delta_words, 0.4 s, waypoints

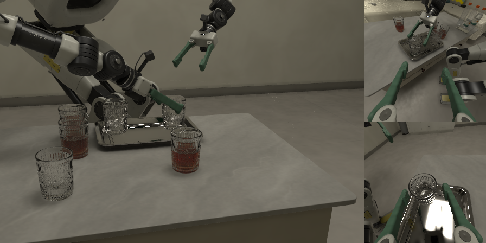R -36 379 1237, 68 57 47, 57 0 -82, 96. L 32 300 1477, -41 56 -72, -87 0 50, 96. Camera 468, 1 34 94, 100 -2 0

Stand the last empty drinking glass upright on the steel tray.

R left 70 up 39 near 92 tipaway 1 cw 26 open 4 L right 0
